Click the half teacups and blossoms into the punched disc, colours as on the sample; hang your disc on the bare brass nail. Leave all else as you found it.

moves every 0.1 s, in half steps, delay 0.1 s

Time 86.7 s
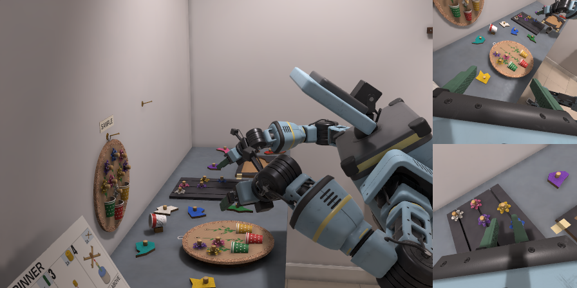C516 R503665748435563542554500584027e613628744 L515620535471557577594500535110e589627460

R502542513
R502522501
R501506498
hold
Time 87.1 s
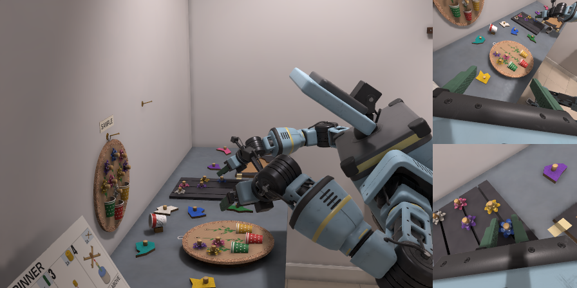C516 R503674753436563543556500583027e614630744 L515620535471557577594500535110e589627460

hold
R500508500500500500493
R500514500
R500516500
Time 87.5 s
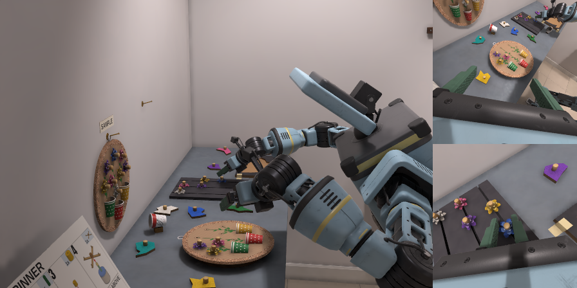C516 R503674753436563543556500583021e614631744 L515620535471557577594500535110e589627460

R500512500
R500508500
hold
hold
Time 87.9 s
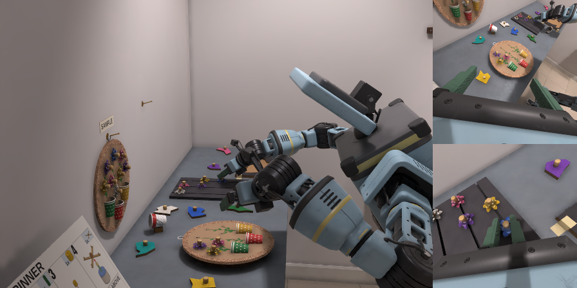C516 R503677753436563543556500583020e613632743 L515620535471557577594500535110e589627460

R500500500500500500492
hold
hold
hold
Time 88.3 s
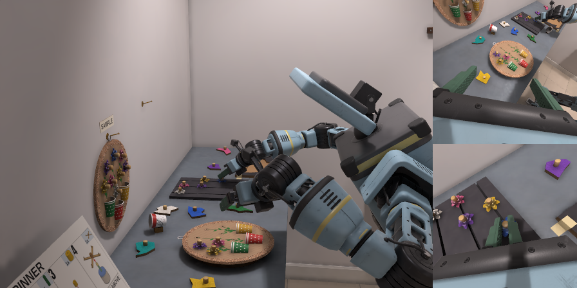C516 R503677753436563543556500583013e613632743 L515620535471557577594500535110e589627460

hold
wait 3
R500480500
R499460496
R496440478500498500500
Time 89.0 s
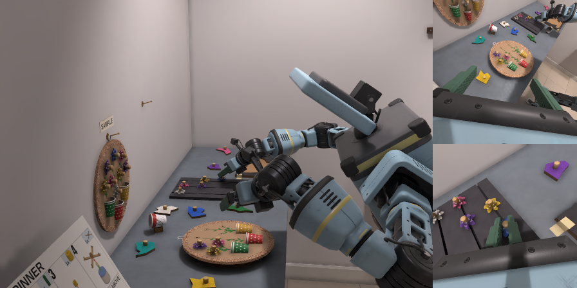C516 R503674753436563543556500583013e613631743 L515620535471557577594500535110e589627460

R492430456500494500500
R486440429500488500500
R484462407500484500500
R482482394500484500500e469492491
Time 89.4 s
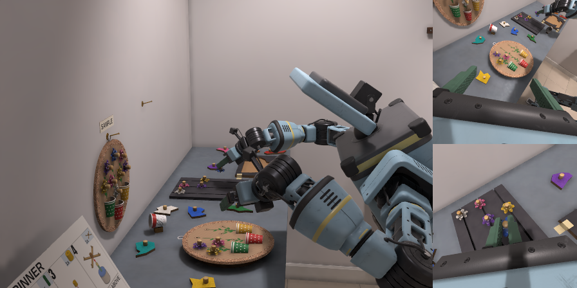C516 R501661741433563539550500586013e612628743 L516620535471557577594500535110e589627460

R482492392500482500500e464496487
R482496392500480500500e461504484
R483500390500478500500e458510481
R481500390500478500500e458508481
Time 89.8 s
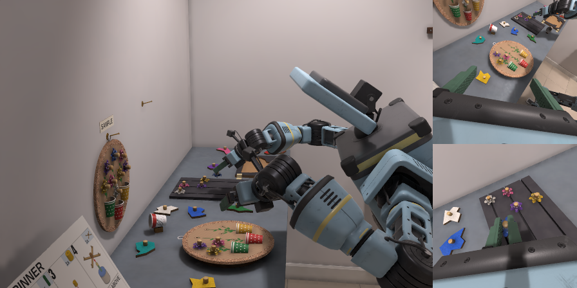C516 R497659717428563529537500593013e604628740 L515620535471557577594500535110e589627460

R481502390500476500500e454504478
R481500390500476500500
R483500390498476499500
R483500388498474499500
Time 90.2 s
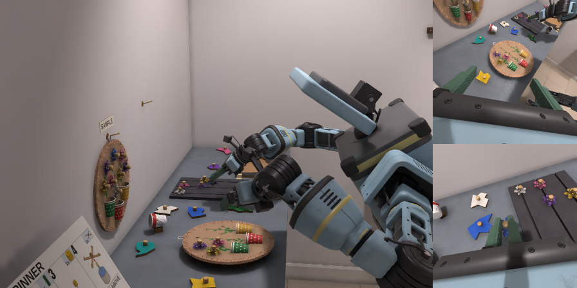C516 R493659693424563516520499598013e594630735 L515620535471557577594500535110e589627460

R485500391500474500500e450502464
R483500390500476500500e449498462
R483500390500476500500e448502457
R485500391500476500500e449504453
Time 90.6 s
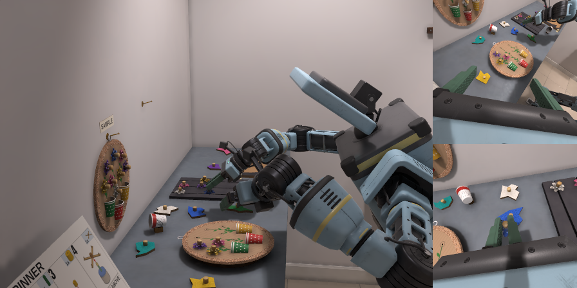C516 R490659669423563502502500600013e583631728 L515620535471557577594500535110e589627460

R485498391500476500500e450502450
R485500391500476500500e452502446
R485500391500478500500e453502442
R485500391498480499500e454502438
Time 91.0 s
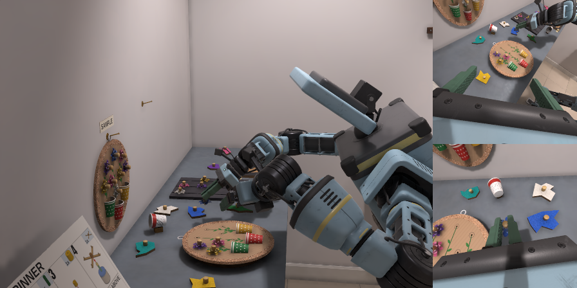C516 R486659645424564488484499599013e572631717 L515620535471557577594500535110e589627460

R485500391498480499500e457502435
R485504391500482500500e460502432
R486508393500484500500e463504428
R488518402500486500500e469508430
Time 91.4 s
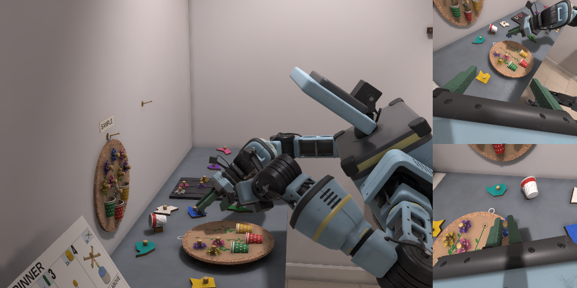C516 R483660621427564477470500595013e562631702 L515620535471557577594500535110e589627460

R488526415499490502500
R492532443
R496530472
R498518491500500500500
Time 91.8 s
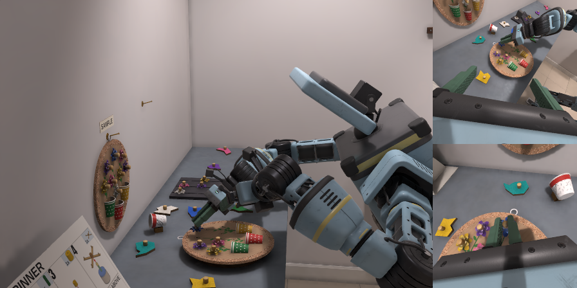C516 R481666605428564473465500594013e557634688 L515620535471557577594500535110e589627460

hold
hold
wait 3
R501500502
hold
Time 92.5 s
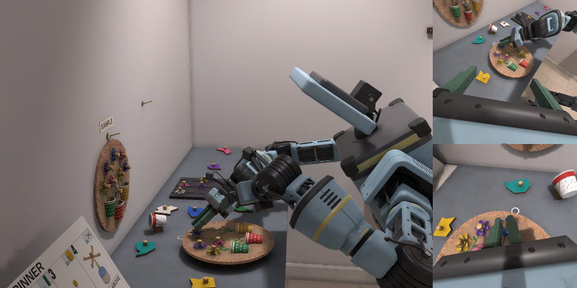C516 R481667604428564473465500594013e557636687 L515620535471557577594500535110e589627460

hold
hold
R500504500
R500512500
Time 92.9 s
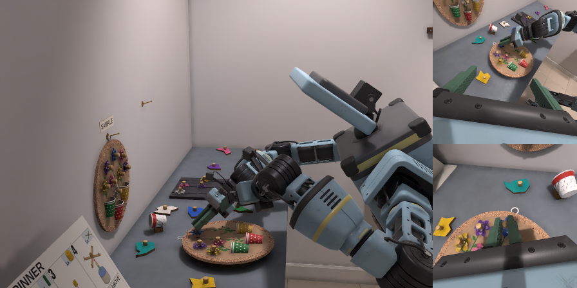C516 R481667605428564473465500594013e557636687 L515620535471557577594500535110e589627460

R500518500
R500516500
R500514500
R500514500
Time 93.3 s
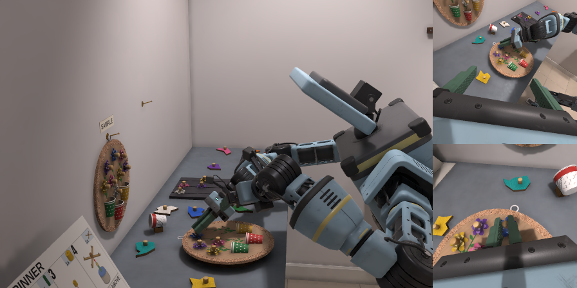C516 R481670605428564473465500594013e557638687 L515620535471557577594500535110e589627460

R500514500
R500514500
R500514500
R500516500
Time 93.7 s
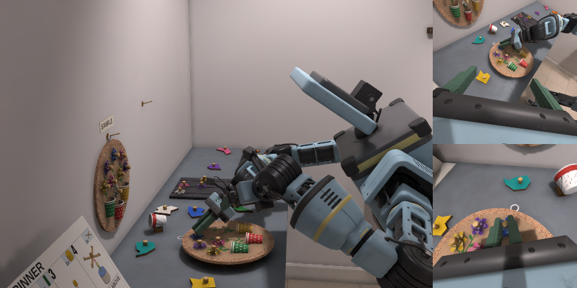C516 R481671605427563473465500593013e557639687 L516620535471557577594500535110e589627460

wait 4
R498510499
R498506499
R500504500
R500504500501500498510
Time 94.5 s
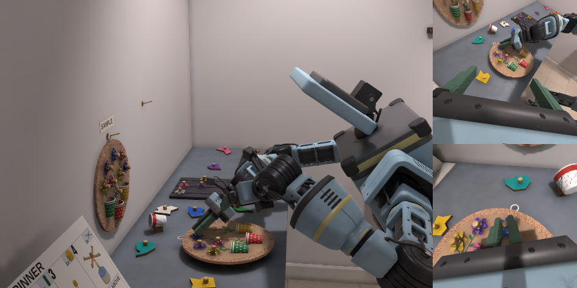C516 R481671605427563473465500593013e557639687 L516620535471557577594500535110e589627460

hold
hold
hold
R499500502
R498486506
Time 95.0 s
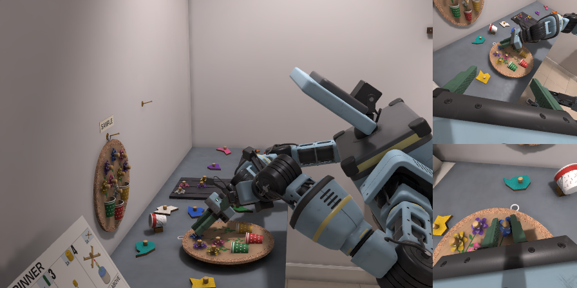C516 R481671605428563473464500593023e557639687 L516620535471557577594500535110e589627460

R495466515
R491452543500504500500
R486450573500508500500
R481464597500512500500e520478558
